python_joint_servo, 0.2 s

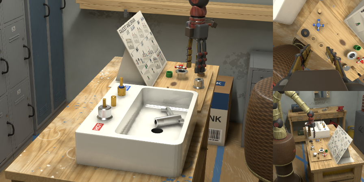R joints -9 -8 36 112 2 40 -60, 437 75 1008, -1 2 -100, 93 -38 -2, 62. Torso joints 246. Base. Camera -469 1630 1606, 57 -73 -37, -79 -62 2
arm.servo_j([-0.166, -0.131, 0.625, 1.947, 0.030, 0.705, -1.039])
arm.gripper.move(0.062)
torso.move(0.246)
base.move(0.000, 0.000, 0.000)

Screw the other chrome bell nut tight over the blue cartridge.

arm.servo_j([-0.055, -0.096, 0.639, 1.925, 0.001, 0.671, -1.155])
